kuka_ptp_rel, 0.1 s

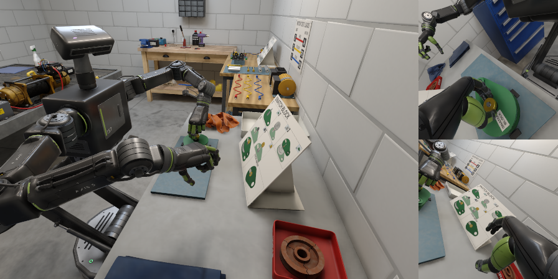R joints 84 75 -68 101 116 -46 -27, 521 -276 184, 33 31 -89, 62 65 45, 70, tips 15 5 125, 24 89 125, 6 89 125, -10 40 66, -21 39 59. L joints 106 49 -106 103 130 -62 -58, 415 128 71, 0 1 -100, 19 98 1, 25, tips 16 -27 124, 24 -66 124, 6 -68 124, -10 -43 56, -22 -42 51. Torso joints 276. Base. Camera 609 -769 575, -12 86 -50, 99 15 2

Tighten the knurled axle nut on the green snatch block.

R: GRIP(69.9)
L: PTP_REL {A1 -0.98, A2 -2.52, A3 0.86, A4 -3.37, A5 1.64, A6 -5.30, A7 -7.42}
L: GRIP(10.4)
